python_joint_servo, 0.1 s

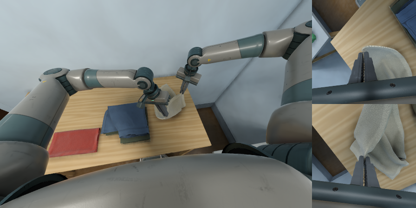R joints 98 47 -118 114 -95 67 -74, 546 -259 970, 2 2 -100, 63 77 3, 4. L joints 74 16 -89 120 81 -71 72, 384 -106 995, -19 -37 -91, 46 79 -41, 3. Torso joints 813. Base. Head -9 57. Camera 126 -12 1525, 53 -8 -84, -15 -99 0
right.servo_j([1.717, 0.824, -2.056, 1.996, -1.657, 1.161, -1.289])
right.gripper.move(0.004)
left.servo_j([1.296, 0.275, -1.556, 2.091, 1.416, -1.235, 1.263])
left.gripper.move(0.003)
torso.move(0.813)
base.move(0.000, 0.000, 0.000)
head.move(-0.151, 1.001)

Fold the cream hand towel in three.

right.servo_j([1.769, 0.887, -2.026, 2.040, -1.642, 1.180, -1.207])
right.gripper.move(0.002)
left.servo_j([1.398, 0.226, -1.552, 2.053, 1.494, -1.329, 1.158])
left.gripper.move(0.006)
